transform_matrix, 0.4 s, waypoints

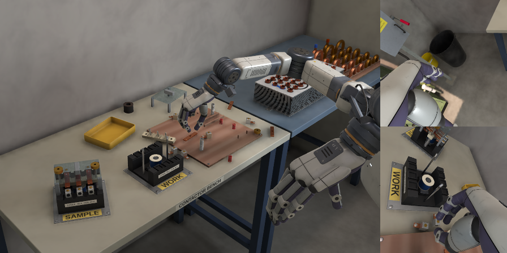R 585 -400 111, 4 0 -100, 100 9 4, 12, tips 16 35 122, 23 62 124, 6 63 123, -10 40 63, -21 39 57. L 527 337 390, 0 0 -100, -100 0 0, 96, tips 15 12 123, 21 -106 124, 4 -106 125, -13 -107 122, -28 -104 102. Base. Camera 836 895 904, -16 -84 -51, -99 17 3
right matrix: -0.090 0.995 0.037 0.585 0.996 0.090 0.003 -0.400 -0.001 0.037 -0.999 0.111; gripper: 0.012; thumb: 0.016 0.035 0.122; index: 0.023 0.062 0.124; middle: 0.006 0.063 0.123; ring: -0.010 0.040 0.063; little: -0.021 0.039 0.057
left matrix: 0.000 -1.000 -0.001 0.527 -1.000 0.000 -0.002 0.337 0.002 0.001 -1.000 0.390; gripper: 0.096; thumb: 0.015 0.012 0.123; index: 0.021 -0.106 0.124; middle: 0.004 -0.106 0.125; ring: -0.013 -0.107 0.122; little: -0.028 -0.104 0.102
base: 0.000 0.000 0.000

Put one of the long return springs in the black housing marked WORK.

right matrix: -0.095 0.994 0.046 0.543 0.996 0.095 0.004 -0.422 -0.001 0.047 -0.999 0.069; gripper: 0.024; thumb: 0.015 0.029 0.124; index: 0.023 0.065 0.126; middle: 0.006 0.066 0.126; ring: -0.010 0.041 0.066; little: -0.021 0.039 0.060
left matrix: 0.000 -1.000 -0.001 0.527 -1.000 0.000 -0.001 0.337 0.001 0.001 -1.000 0.390
